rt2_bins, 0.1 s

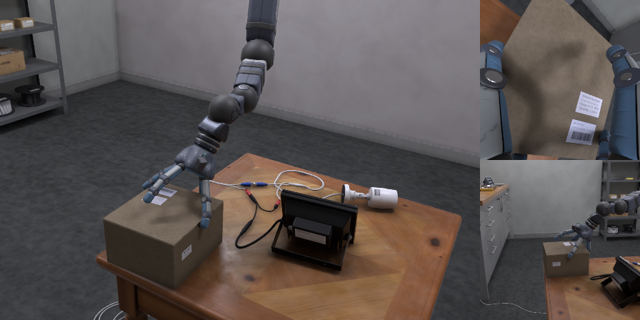R 512 62 107, 59 -13 -80, -20 -98 1, 150, tips 0 -96 141, 89 0 145, 3 107 135, -99 0 140. Camera 1224 639 678, -78 -45 -44, -52 86 4

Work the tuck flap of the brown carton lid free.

0 128 129 128 131 134 128 0 128 128 128 128 128 128 128 128 128 128 128 128
